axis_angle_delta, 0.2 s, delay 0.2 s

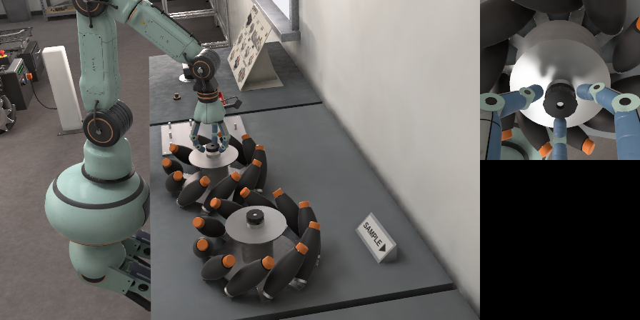R 270 -84 145, -2 -1 -100, -21 -98 2, 48, tips 0 -32 146, 28 16 146, -28 16 146. Base. Camera 290 -1462 895, 4 86 -51, 99 -8 -7

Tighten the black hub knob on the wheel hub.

position: 0.0 0.0 0.0; rotation: 0.01 0.01 1.00 50.0; gripper: 4.8; thumb: 0.0 0.0 0.0; index: 0.0 0.0 0.0; middle: 0.0 0.0 0.0
base: 0.0 0.0 0.0
